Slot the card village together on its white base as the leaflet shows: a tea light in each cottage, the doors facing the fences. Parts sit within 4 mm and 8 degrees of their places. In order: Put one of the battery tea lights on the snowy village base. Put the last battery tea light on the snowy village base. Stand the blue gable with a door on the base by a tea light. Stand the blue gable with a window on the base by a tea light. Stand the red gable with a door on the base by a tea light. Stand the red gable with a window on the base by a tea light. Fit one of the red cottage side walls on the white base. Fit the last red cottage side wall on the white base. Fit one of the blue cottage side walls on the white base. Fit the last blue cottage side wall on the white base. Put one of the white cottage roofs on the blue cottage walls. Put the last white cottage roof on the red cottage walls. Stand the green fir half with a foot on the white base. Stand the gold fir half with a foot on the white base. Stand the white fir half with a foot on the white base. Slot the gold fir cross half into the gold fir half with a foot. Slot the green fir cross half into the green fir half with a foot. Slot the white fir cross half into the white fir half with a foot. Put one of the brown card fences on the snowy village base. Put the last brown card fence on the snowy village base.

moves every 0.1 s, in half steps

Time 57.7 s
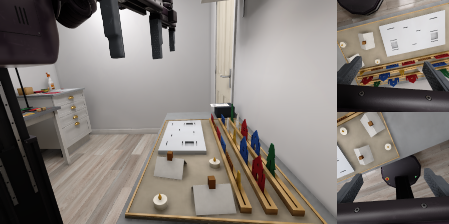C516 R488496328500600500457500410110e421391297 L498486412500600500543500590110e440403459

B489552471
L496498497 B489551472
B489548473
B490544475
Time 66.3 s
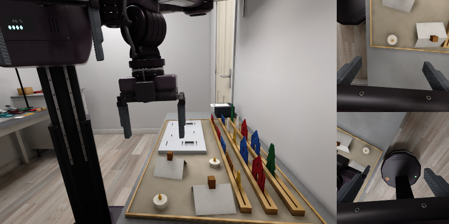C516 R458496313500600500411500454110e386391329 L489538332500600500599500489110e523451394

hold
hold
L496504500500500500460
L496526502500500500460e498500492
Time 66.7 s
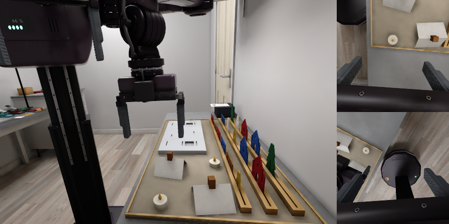C516 R458496313500600500411500454110e386391329 L489538332500600500599500489110e523451393

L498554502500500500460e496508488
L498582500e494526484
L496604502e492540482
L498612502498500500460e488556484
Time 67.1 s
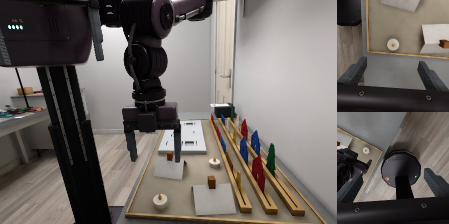C516 R458497313500600500411500454110e386391328 L489556332500600501599500489084e522456390

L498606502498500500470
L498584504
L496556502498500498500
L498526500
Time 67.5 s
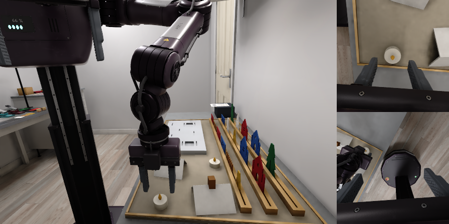C516 R458496313500600500411500454110e386391328 L489575332500600500599500489054e519466387

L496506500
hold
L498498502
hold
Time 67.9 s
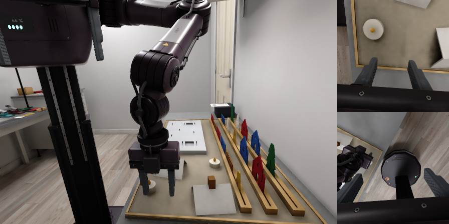C516 R458496313500600500411500454110e386391328 L489576332500600500599500489054e519467387

hold
L498472500
L496444502
L488432514
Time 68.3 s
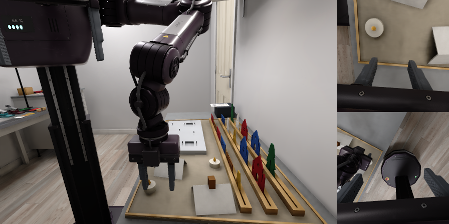C516 R458496312500600500411500454110e386391328 L489570332500600500599500489054e520464389

L480434532
L468460550e512482528
L462496564e508496526
L468536554e500518514
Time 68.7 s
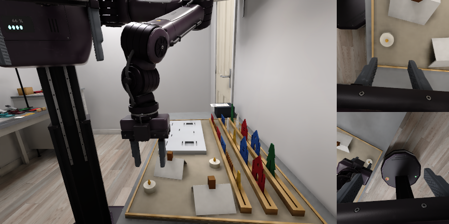C516 R458496313500600500411500454110e386391328 L483562343500600500599500489054e523460395

L480562532e494530500
L490564514e492528490
L496550502
L498526500
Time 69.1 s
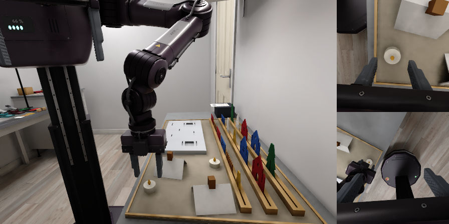C516 R458497312500600500411500454110e386391328 L480575347500600500599500489054e521466394

hold
hold
hold
hold
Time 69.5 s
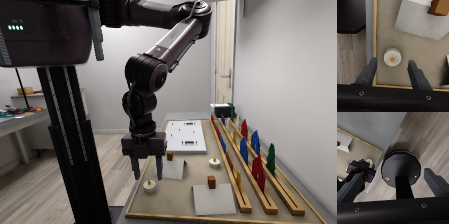C516 R458496313500600500411500454110e386391329 L480576347500600500599500489054e521467395

hold
hold
L498498498
hold
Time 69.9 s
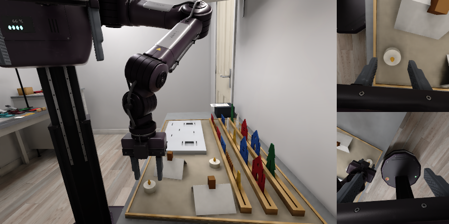C516 R458496312500600500411500454110e386391329 L480576346500600500599500489054e521467394

hold
hold
L496510502
L496522504
L498526504
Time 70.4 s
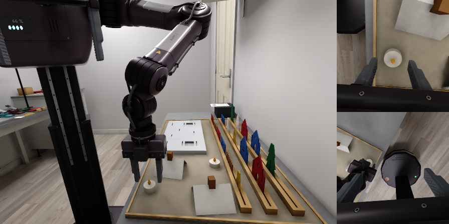C516 R458496313500600500411500454110e386391329 L480578347500600500599500489054e521468394

L498522502
L498516502500500500500
L496510502
L496504500
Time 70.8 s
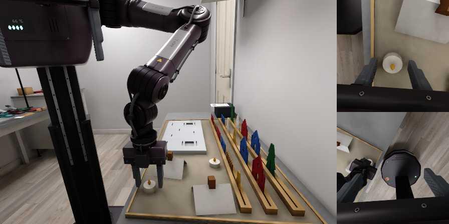C516 R458496313500600500411500454110e386391329 L480583347500600500599500489054e520470393

L498500500
hold
L498498502500500500478
hold
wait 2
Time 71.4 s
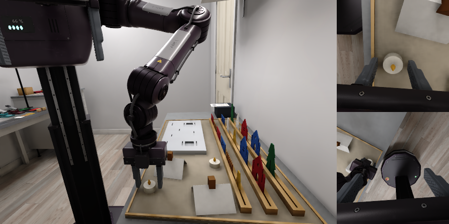C516 R458496313500600500411500454110e386391329 L480583347500600500599500489046e520470393

hold
hold
hold
hold
L498472500500500500497
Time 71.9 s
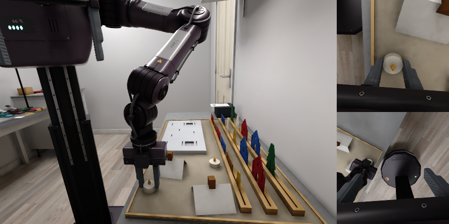C516 R458496312500600500411500454110e386391329 L480582347500600500599500489034e520470393

L498442500
L498416502e514460514
L500402506e514452518
L510416522
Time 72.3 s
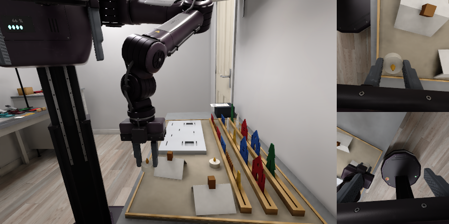C516 R458496312500600500411500454110e386391328 L481563348500600500599500489034e523462397

L524444546
L540474572
L550498590
L554510598
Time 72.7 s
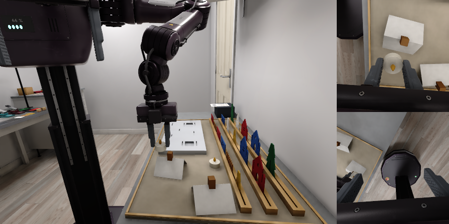C516 R458496313500600500411500454110e386391328 L491559364500600500599500489034e525457417

L554514598
L554514596502500498500
L554514596
L554512596
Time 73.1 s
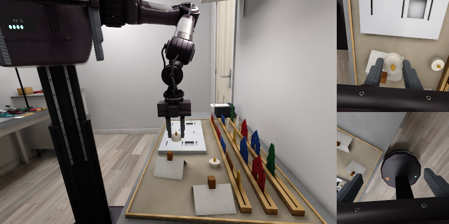C516 R458496313500600500411500454110e386391328 L503563386500600501599500489034e519452442

L554516598e454474588
L552526592e460482566
L546538578e474490538
L530544552e496498506
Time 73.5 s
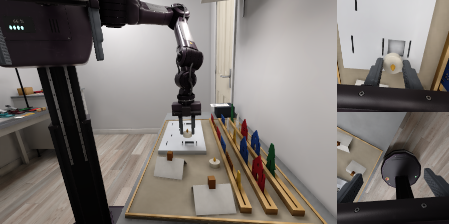C516 R458496313500600500411500454110e386391328 L514570405500600501599500489034e511447457

L512542524
L502524506
hold
hold
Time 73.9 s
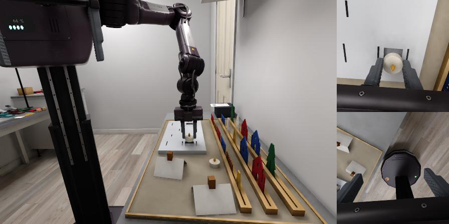C516 R458497312500600500411500454110e386391328 L515575406500600501599500489034e512448455

hold
hold
hold
L498500500
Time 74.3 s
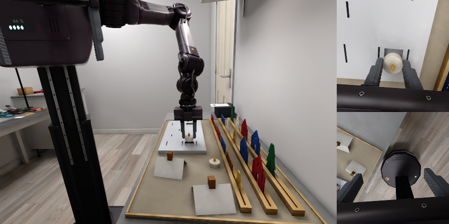C516 R458496313500600500411500454110e386391328 L515575407500600501599500489034e512448455

L498504502
L498506502500500498500
L498506502
L498506502
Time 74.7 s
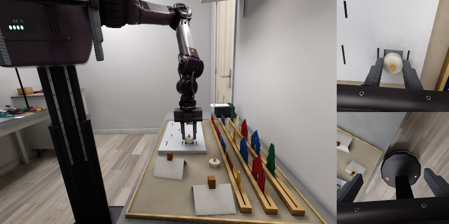C516 R458496313500600500411500454110e386391328 L515576407501600501599499489034e513448454

L498508502
L498508500
L498508500
L498508500
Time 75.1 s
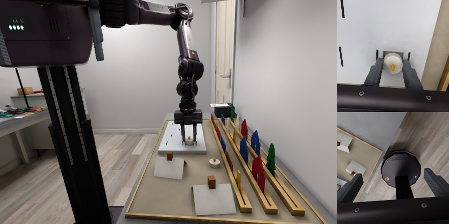C516 R458496313500600500411500454110e386391328 L515579407501600501599499489034e514449453

L498508502
L498508502
L498508502
L498506500
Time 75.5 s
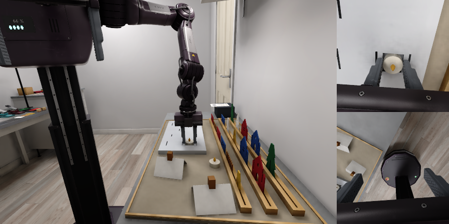C516 R458496313500600500411500454110e386391328 L516581407501600501599499489034e515450451

hold
hold
L496498500498500500507
hold
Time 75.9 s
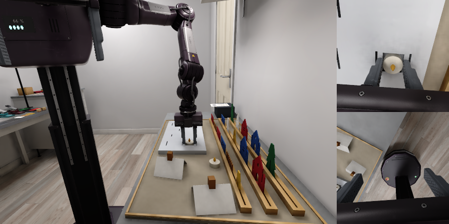C516 R458496313500600500411500454110e386391328 L515581407501600500599499489034e515450451

L498498502
hold
hold
hold
L500474496500500498513
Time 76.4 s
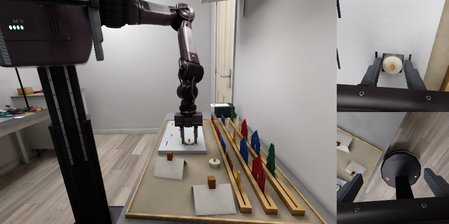C516 R458496313500600500411500454110e386391328 L516581407501600500599499489041e515450451

L502450490500506498500
R496498502 L510450472500524500500
L520464454502544502500
L526480444502554502500
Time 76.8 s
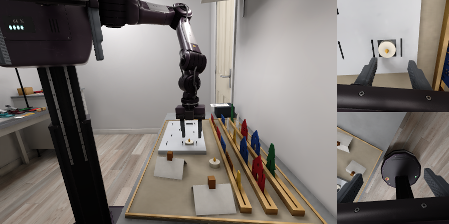C516 R458496313500600500411500454110e386391328 L518571401501600500596499471054e514448453

L528492440500554500500
L526496440500554500500
L524496442500554500500
L524498446500554500500
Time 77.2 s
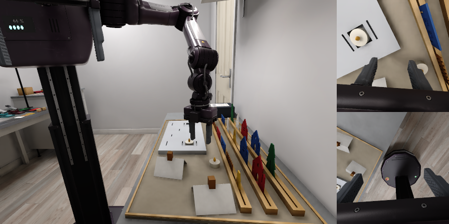C516 R458497312500600500411500454110e386391328 L525571387500600500575500434054e519452444

L526500444500554500500
L526504442500554500500
L524508444500552500500
L518520458500538500500
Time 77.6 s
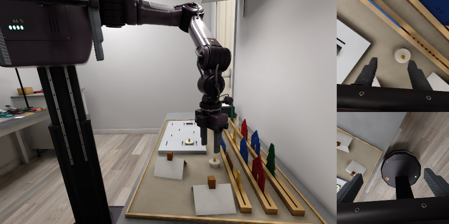C516 R458496313500600500411500454110e386391328 L531572375500600500542500409054e523455432

L512526472500522500500
L504518488498510498500
L500504498498502498500
hold
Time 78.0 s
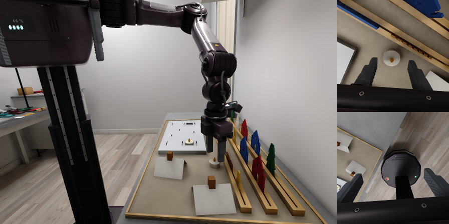C516 R458496313500600500411500454110e386391328 L533576371500600500532500405054e524457427

L496496502
L496500502
L498510502
L498520504
